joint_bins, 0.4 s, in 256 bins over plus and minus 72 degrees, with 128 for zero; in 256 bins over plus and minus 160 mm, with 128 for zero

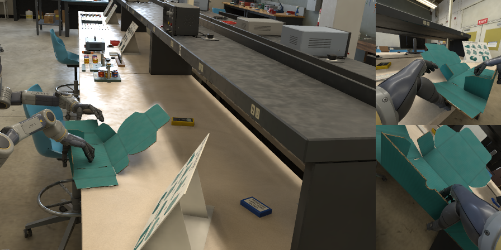R joints 71 60 -113 122 22 -59 51, 417 -154 890, 8 2 -100, 96 27 8, 87, tips 15 -3 125, 20 101 126, 3 97 122, -12 90 122, -28 91 109. L joints 74 41 -86 80 125 -53 -49, 496 142 943, 2 -83 -56, -79 32 -51, 96, tips 15 13 123, 21 -105 124, 4 -106 125, -12 -107 122, -27 -101 104. Torso joints 606. Base. Camera 279 -1758 1623, 33 88 -33, 94 -33 7

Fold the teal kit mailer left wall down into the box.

128 128 128 128 128 128 128 191 128 128 128 128 128 128 128 128 128 128 128 128 128 128 128 117 135 128 123 128 144 160 255 128 127 129 128 128 128 128 128 128 128 128 128 128 128 128 128 128 128 128
